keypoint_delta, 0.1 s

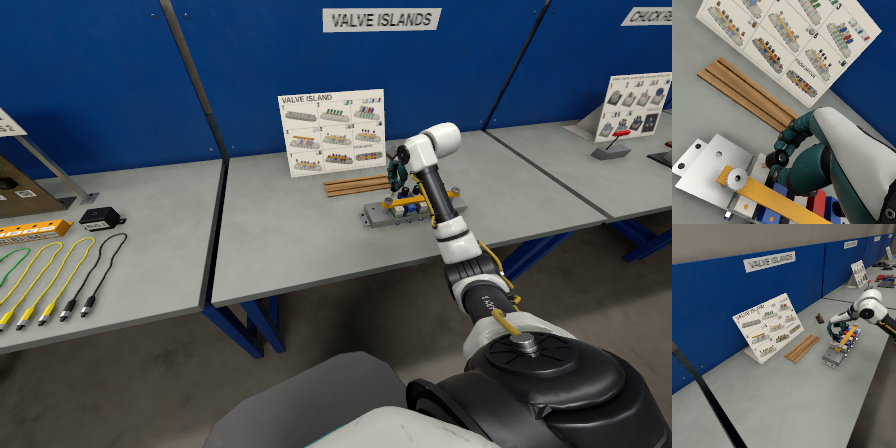R 200 449 581, 0 100 0, -24 0 97, 17, tips 15 31 124, 23 63 125, 6 63 125, -10 43 56, -22 42 51. Base. Head -23 46. Camera 571, 1 74 67, 100 -2 0

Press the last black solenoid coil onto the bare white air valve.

R500504498498500515505500486t501517495i499491497m500491496r500500500l500500500 B500500500
